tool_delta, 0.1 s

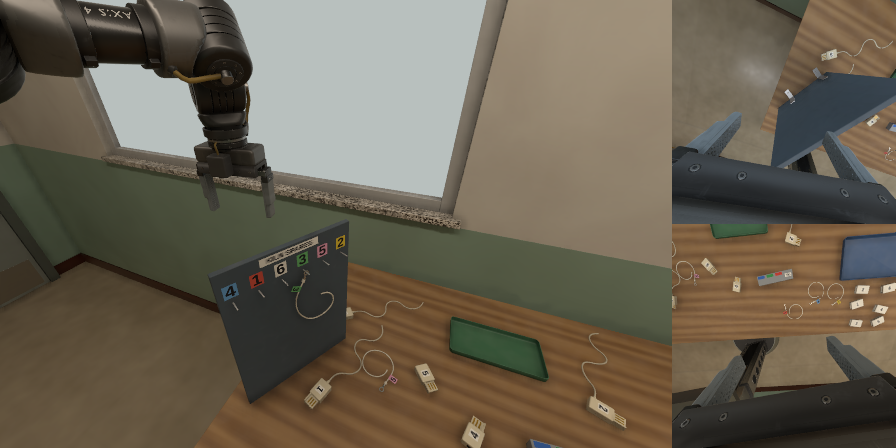R 467 201 72, 0 100 0, 97 0 -23, 110. L -185 248 470, 0 100 0, 97 0 -23, 110. Base. Camera 717, 0 52 85, 100 0 0

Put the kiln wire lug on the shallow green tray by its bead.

R500500500500500500500 L500500500500500500500 B500500560
